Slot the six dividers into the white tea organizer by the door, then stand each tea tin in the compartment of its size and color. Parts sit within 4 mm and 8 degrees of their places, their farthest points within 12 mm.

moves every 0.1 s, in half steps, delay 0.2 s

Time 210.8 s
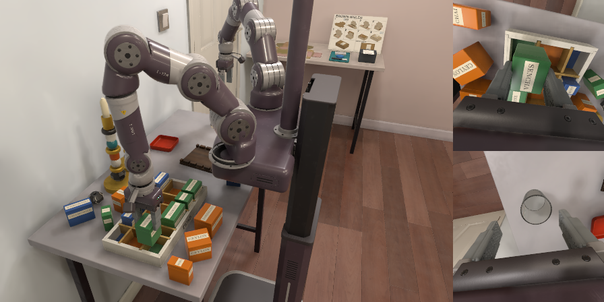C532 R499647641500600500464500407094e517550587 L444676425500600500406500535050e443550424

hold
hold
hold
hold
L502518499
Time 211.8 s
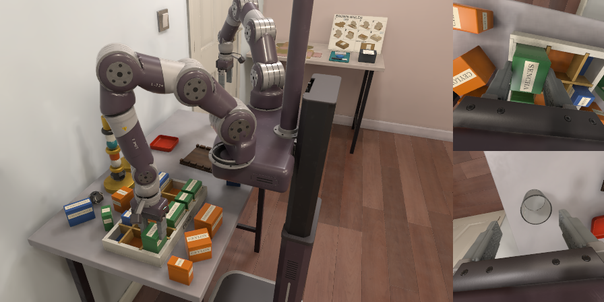C532 R499647641500600500464500407094e517550587 L445685424501600500406501535050e438559422

L502516499
hold
hold
hold
L501500497
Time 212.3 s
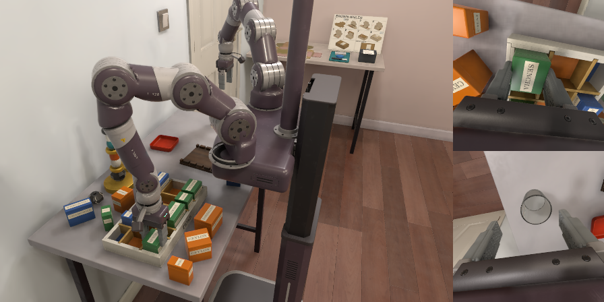C532 R499647641500600500464500407094e517550587 L445690424500600500406500535050e436563421

hold
hold
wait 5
L502498499500500500510
L502500499500500500508
hold
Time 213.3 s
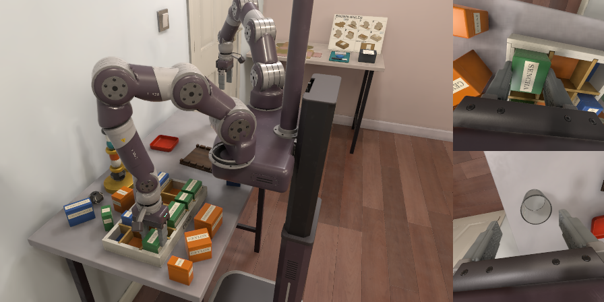C532 R499647641500600500464500407094e517550587 L445690424501600500406500535052e437563421

L502488499
L500470500500498500500
L494456519500490500500
L486446546500480500500
L475456577502466499500
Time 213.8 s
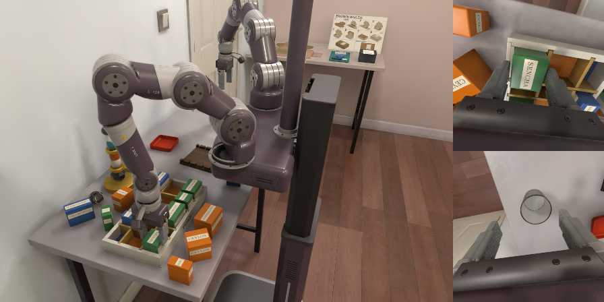C532 R499647640500600500464500407094e517550587 L445686425501600500406501533058e439558424

L465478605502454499494
L459494619500446500500
L458500625500444500500
L457500623503444501500
L457498623503444501500
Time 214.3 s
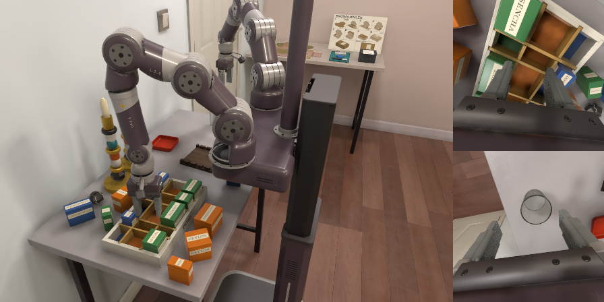C532 R499647641500600500464500407094e517550587 L436679449501600499400501497052e439552452

Re500498500 L453494625503444501500e520510584
L451494626500444500500
L455496624500446500500
L459500619503448501500
L468508594503458501500
